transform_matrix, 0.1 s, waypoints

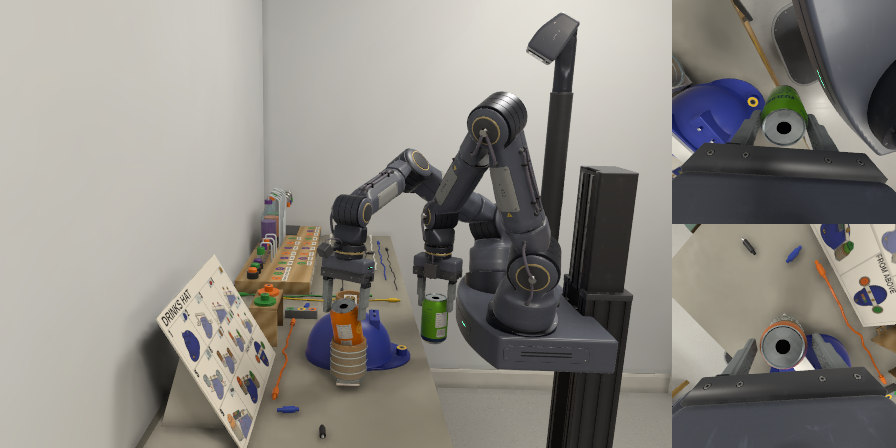R 476 233 184, 5 10 -99, 86 -50 0, 80. L 255 80 152, 0 0 -100, -87 50 0, 64. Base. Camera 444 1437 648, 4 -98 -22, -100 -5 2
right matrix: 0.499 0.865 0.053 0.476 0.859 -0.502 0.100 0.233 0.113 -0.005 -0.994 0.184; gripper: 0.080
left matrix: -0.497 -0.868 -0.002 0.255 -0.868 0.497 -0.005 0.080 0.005 -0.001 -1.000 0.152; gripper: 0.064
base: 0.000 0.000 0.000

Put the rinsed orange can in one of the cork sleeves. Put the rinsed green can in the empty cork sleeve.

right matrix: 0.501 0.864 0.048 0.476 0.859 -0.503 0.100 0.233 0.111 -0.009 -0.994 0.184; gripper: 0.077
left matrix: -0.498 -0.867 0.004 0.255 -0.867 0.498 0.003 0.080 -0.005 -0.002 -1.000 0.152; gripper: 0.063
base: 0.000 0.001 0.000
